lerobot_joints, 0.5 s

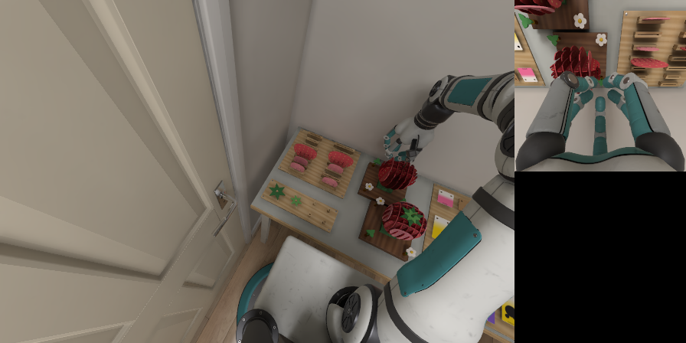R joints -1 26 99 0 55 -34, 605 10 215, 0 0 -100, 81 58 0, 25, tips 0 -21 146, 19 -6 147, 12 17 146, -12 17 146, -20 -6 146. Torso joints 710. Base. Camera 1 219 831, 44 24 -87, 48 -88 0
{"j1.pos": -1.0, "j2.pos": 26.2, "j3.pos": 99.1, "j4.pos": -0.2, "j5.pos": 54.6, "j6.pos": -34.5, "grip.pos": 16, "thumb_x.pos": 0.0, "thumb_y.pos": -20.7, "thumb_z.pos": 146.3, "index_x.pos": 19.3, "index_y.pos": -6.3, "index_z.pos": 146.5, "middle_x.pos": 12.3, "middle_y.pos": 16.7, "middle_z.pos": 146.3, "ring_x.pos": -12.0, "ring_y.pos": 16.8, "ring_z.pos": 146.5, "little_x.pos": -19.6, "little_y.pos": -6.0, "little_z.pos": 146.4, "t1.pos": 710.1, "forward.pos": 0.0, "left.pos": 0.0, "turn_left.pos": 0.0}

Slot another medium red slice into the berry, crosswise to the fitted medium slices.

{"j1.pos": -9.5, "j2.pos": 27.9, "j3.pos": 98.6, "j4.pos": -0.1, "j5.pos": 53.2, "j6.pos": -5.0, "grip.pos": 16, "thumb_x.pos": 0.0, "thumb_y.pos": -20.1, "thumb_z.pos": 146.3, "index_x.pos": 18.6, "index_y.pos": -6.1, "index_z.pos": 146.3, "middle_x.pos": 12.4, "middle_y.pos": 16.8, "middle_z.pos": 146.2, "ring_x.pos": -12.1, "ring_y.pos": 16.4, "ring_z.pos": 146.5, "little_x.pos": -19.3, "little_y.pos": -5.9, "little_z.pos": 146.4, "t1.pos": 710.1, "forward.pos": 0.0, "left.pos": 0.0, "turn_left.pos": 0.0}
